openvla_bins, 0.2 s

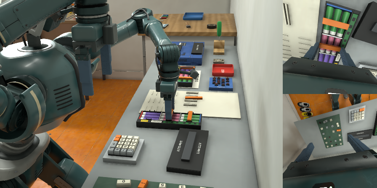R -91 -33 725, 4 92 39, 22 -39 89, 110. L 100 59 1211, 5 92 39, -20 39 -90, 67. Base. Camera 577, -4 -92 -39

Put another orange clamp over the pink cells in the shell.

128 128 128 128 128 128 255 127 129 128 128 128 128 134 128 128 128
